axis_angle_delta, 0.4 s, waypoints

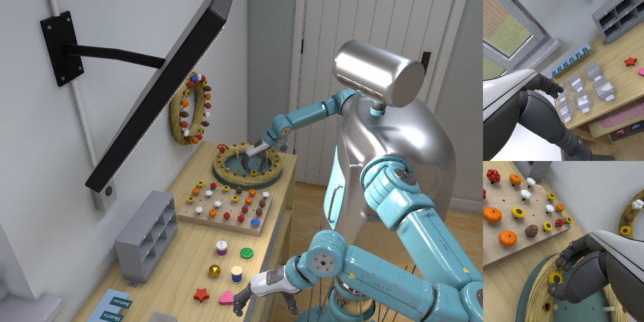R 386 -386 61, 0 0 -100, 99 11 0, 32, tips 15 24 124, 24 71 125, 7 72 125. L 323 441 273, 0 0 -100, -100 0 0, 96, tips 15 12 123, 21 -106 124, 4 -106 125. Base. Camera 333 990 1026, 6 -83 -56, -100 -7 -1

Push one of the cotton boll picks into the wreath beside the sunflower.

right position: -4.5 10.5 -0.1; rotation: 0.00 0.01 1.00 23.6; gripper: 3.3; thumb: 0.0 -0.1 0.0; index: -0.1 0.0 0.0; middle: 0.0 -0.1 0.0
left position: 0.0 0.0 -0.1
base: 0.0 0.0 0.0
